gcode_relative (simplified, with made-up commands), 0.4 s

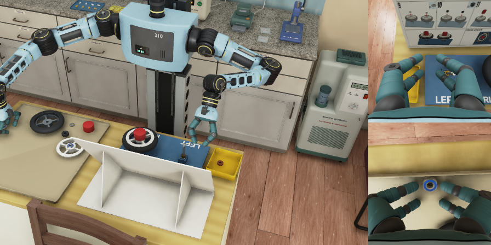R 540 -491 -3, 0 0 -100, -100 0 0, 33, tips 19 -25 109, 19 25 109, -19 25 109, -19 -25 109. L 469 332 141, 65 -1 -76, -1 -100 0, 24, tips 19 20 130, 19 -21 131, -19 -20 131, -19 20 131. Base. Camera 1494 565 1112, -73 -21 -64, -31 95 4

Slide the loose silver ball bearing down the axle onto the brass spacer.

T1 G91 G1 X-0.7 Y0.3 Z3.7 A0.0 B0.0 C0.0 S23.3
T1 M100 (thumb) 0.0 5.4 0.2
T1 M100 (index) 0.0 -4.7 -0.6
T1 M100 (middle) 0.0 -4.4 -0.3
T1 M100 (ring) 0.0 4.8 -0.4
T2 G91 G1 X0.0 Y0.0 Z0.0 A0.0 B0.0 C0.0 S24.2
